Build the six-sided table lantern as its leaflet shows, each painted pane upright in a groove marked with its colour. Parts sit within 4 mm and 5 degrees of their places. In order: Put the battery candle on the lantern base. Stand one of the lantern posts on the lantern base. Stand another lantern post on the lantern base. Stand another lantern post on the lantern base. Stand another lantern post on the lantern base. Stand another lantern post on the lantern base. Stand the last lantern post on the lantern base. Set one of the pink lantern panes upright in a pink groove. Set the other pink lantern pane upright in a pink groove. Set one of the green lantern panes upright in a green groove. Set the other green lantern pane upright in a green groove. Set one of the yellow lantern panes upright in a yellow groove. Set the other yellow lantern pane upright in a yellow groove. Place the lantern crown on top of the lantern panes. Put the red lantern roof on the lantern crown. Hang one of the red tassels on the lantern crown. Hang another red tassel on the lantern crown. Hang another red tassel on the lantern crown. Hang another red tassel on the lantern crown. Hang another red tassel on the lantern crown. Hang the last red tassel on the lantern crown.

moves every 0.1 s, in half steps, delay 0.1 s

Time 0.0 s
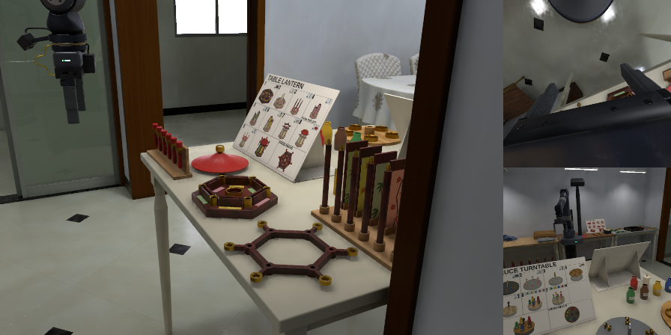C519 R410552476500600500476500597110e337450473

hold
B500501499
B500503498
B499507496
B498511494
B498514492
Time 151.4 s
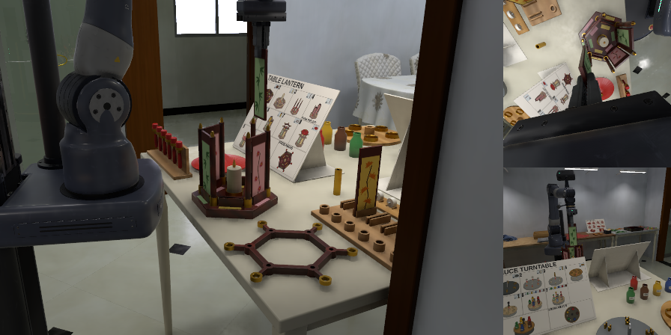C519 R505528532500600501410500457005e442452478

R502544500
R500564500
R500584500
R500596498
R500598498
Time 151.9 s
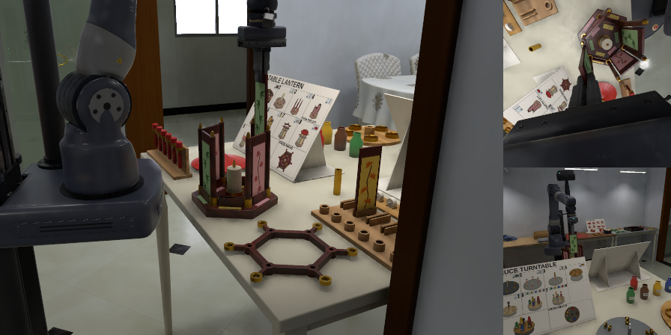C519 R505544532500600500410500457005e445453481

R500596498
R500584498
R500568498
R500544498
R500526498
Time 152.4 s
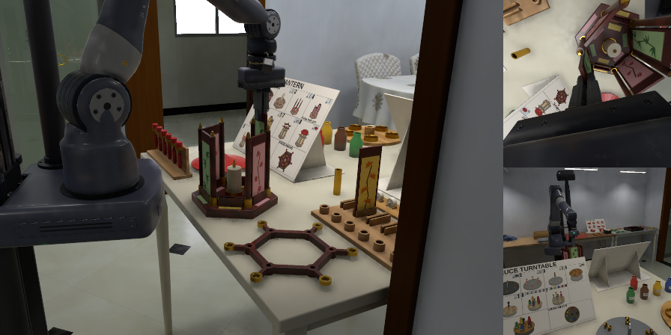C519 R505568532500600500410500457005e454458488

R500512498
hold
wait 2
R497498496
R495500497
R497502496
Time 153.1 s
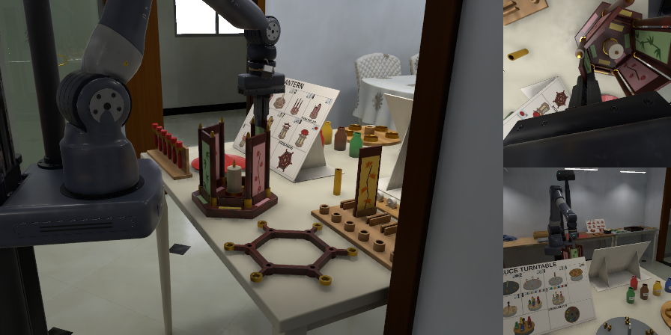C519 R505570532500600501410500457005e454458489

R497502496
R500502498
R500504498
R500504498
R500504498
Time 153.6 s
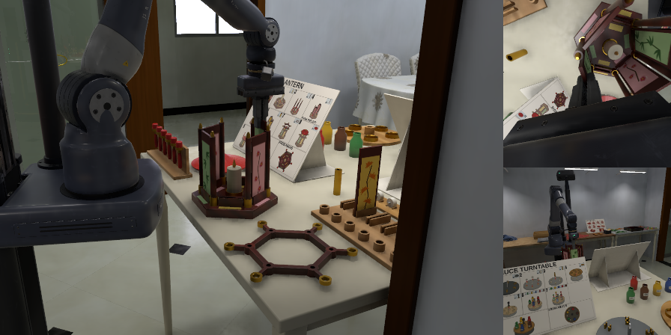C519 R505571532500600501410500457005e455459489

R500504498
R498506498
R498508498
R500510498
R500510498
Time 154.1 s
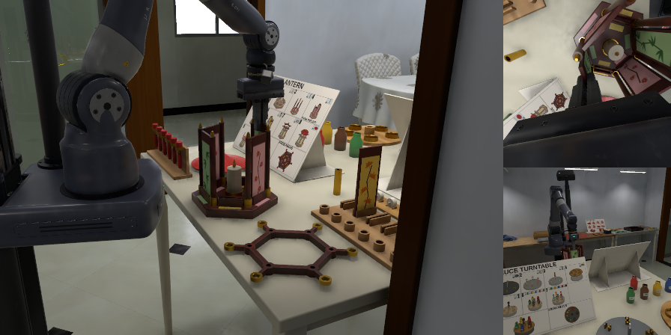C519 R505573532500600501410500457005e455459490

R500510498
R500508498
R499508496
R499506496
R500504498
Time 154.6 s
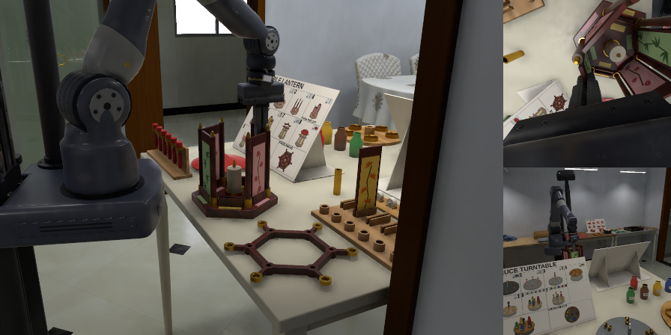C519 R505576532500600501410500457005e457460491

hold
hold
R498498498
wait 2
R498498498
hold
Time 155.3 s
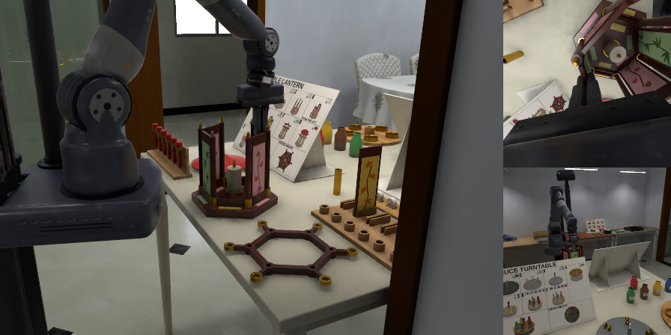C519 R505576532500600501410500457005e457460491

hold
hold
R500498498500500500517
hold
hold
hold
